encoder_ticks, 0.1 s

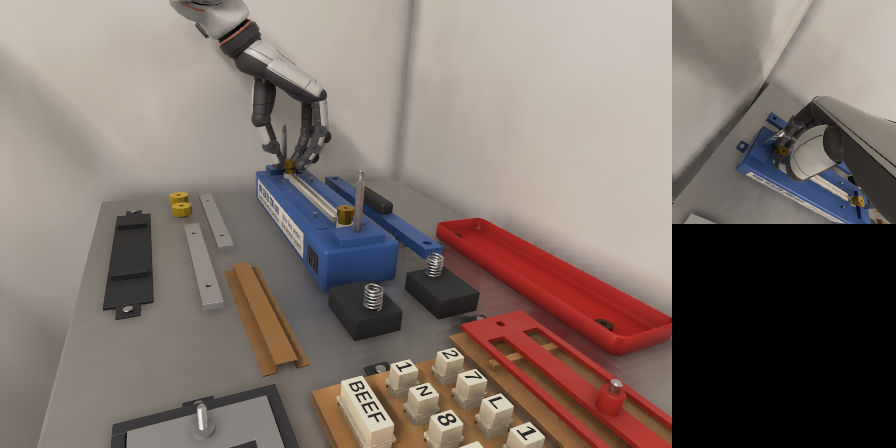R joints -20 17 80 -46 66 32, 714 162 89, 0 0 -100, 94 -35 0, 12, tips 22 50 176, 30 83 178, 5 84 178, -18 79 173, -39 82 155. Torso joints 326. Base. Camera 270 -430 266, 64 67 -38, 73 -68 5
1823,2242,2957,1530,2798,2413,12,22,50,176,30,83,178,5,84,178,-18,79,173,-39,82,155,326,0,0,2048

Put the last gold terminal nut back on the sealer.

1824,2242,2959,1531,2797,2412,14,21,49,176,30,84,178,5,86,178,-18,80,173,-39,83,155,326,0,0,2048
